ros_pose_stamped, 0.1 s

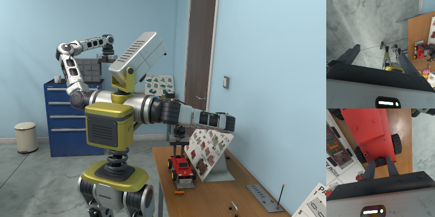R 361 -187 87, 0 0 -100, -41 91 0, 32. L 421 312 518, 0 0 -100, 0 -100 0, 110. Base. Camera -852 -499 721, 91 31 -27, 34 -94 4
right_pose: {position: {x: 0.3613, y: -0.1873, z: 0.0866}, orientation: {x: -0.207, y: 0.978, z: -0.001, w: 0.001}}
right_gripper: {position: 0.0320}
left_pose: {position: {x: 0.4206, y: 0.3120, z: 0.5181}, orientation: {x: -1.000, y: 0.000, z: 0.000, w: 0.000}}
left_gripper: {position: 0.1100}
base: {forward: 0.0000, left: 0.0000, turn_left: 0.000}

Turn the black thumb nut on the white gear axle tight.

right_pose: {position: {x: 0.3617, y: -0.1872, z: 0.0869}, orientation: {x: -0.445, y: 0.895, z: 0.000, w: 0.001}}
left_pose: {position: {x: 0.4205, y: 0.3121, z: 0.5181}, orientation: {x: -1.000, y: 0.000, z: 0.000, w: 0.000}}
base: {forward: -0.0002, left: 0.0000, turn_left: 0.000}
